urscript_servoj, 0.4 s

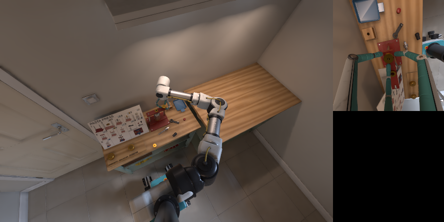R joints 73 52 -76 104 79 -92 -87, 579 -277 236, 0 0 -100, -73 68 0, 40, tips 0 -27 199, 23 13 199, -23 13 199. Torso joints 464. Camera 38 -38 1211, 44 -21 -87, -44 -90 0
servoj([1.2675, 0.9025, -1.3308, 1.8104, 1.3845, -1.6113, -1.5129])
rq_move(196)
set_thumb([0.000, -0.027, 0.199])
set_index([0.023, 0.013, 0.199])
set_middle([-0.023, 0.013, 0.199])
set_torso([0.464])

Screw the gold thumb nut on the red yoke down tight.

servoj([1.3039, 0.9079, -1.3808, 1.8096, 1.4044, -1.5867, -2.4605])
rq_move(211)
set_thumb([0.000, -0.020, 0.199])
set_index([0.016, 0.009, 0.199])
set_middle([-0.017, 0.009, 0.199])
